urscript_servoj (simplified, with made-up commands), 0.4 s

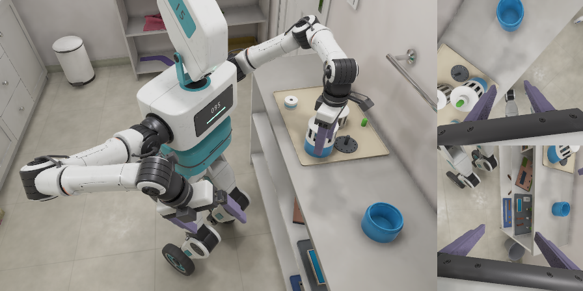R joints 2 113 23 109 -49 81 -98, 396 -318 243, 26 35 -90, 75 51 41, 128. L joints 127 19 -106 74 -56 97 -125, 488 98 230, 0 0 -100, 4 -100 0, 71. Torso joints 297. Base. Camera 685 -629 964, -45 53 -72, 79 60 -5
right: servoj([0.0349, 1.9658, 0.4002, 1.9041, -0.8472, 1.4117, -1.7110])
right: rq_move(0)
left: servoj([2.2122, 0.3245, -1.8545, 1.2842, -0.9747, 1.6932, -2.1886])
left: rq_move(113)
set_torso([0.297])
set_base([0.000, 0.000, 0.0000])

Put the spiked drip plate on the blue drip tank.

right: servoj([0.1365, 1.8328, 0.2930, 1.9728, -0.8999, 1.3161, -1.4332])
left: servoj([2.2016, 0.4000, -1.8985, 1.3269, -0.9992, 1.6622, -2.2322])
left: rq_move(181)
set_base([0.000, 0.000, -0.0002])
